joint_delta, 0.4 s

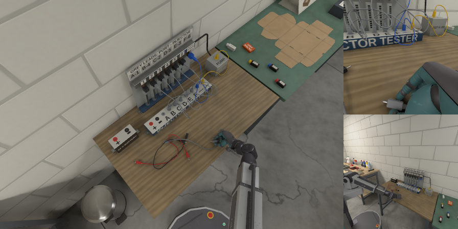R joints 50 65 98 56 -49 -41, 545 -351 797, 29 48 -83, 87 -50 1, 5, tips 15 30 122, 16 63 122, 6 36 87, -9 31 78, -19 32 70. Torso joints 696. Base. Camera 339 40 1949, 38 -20 -90, -50 -87 -2

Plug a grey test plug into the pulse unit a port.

R500500500500500500495t501510497i501496499m500499498r500500497l501500498 B500500500
